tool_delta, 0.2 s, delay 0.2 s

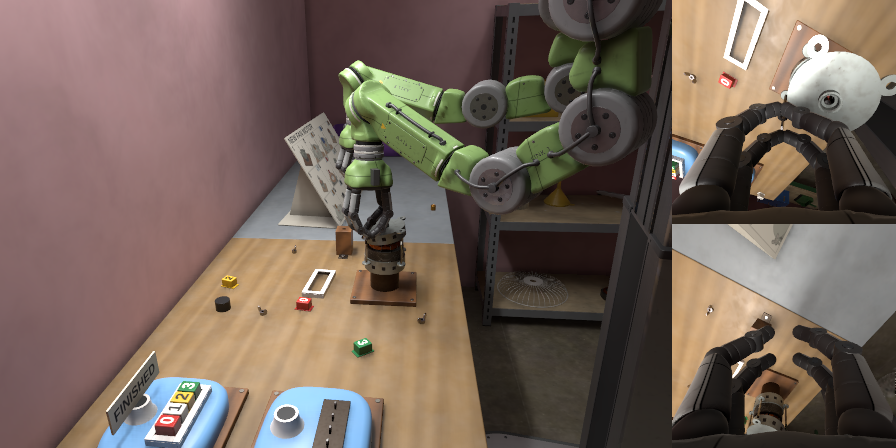R 47 389 1264, 0 100 0, 94 0 35, 19, tips 19 -17 146, 18 18 146, -18 18 147, -18 -18 147. L 51 405 966, -4 99 -12, 96 6 26, 0, tips 19 2 144, 18 -8 145, -18 -4 145, -18 4 145. Base. Camera 563, -1 37 93, 100 4 0

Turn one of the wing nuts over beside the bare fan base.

R500500500500500500501t500500500i500501500m500500500r500500500 L498501513500500500501t500464471i500553440m500550445r500451446 B500500500
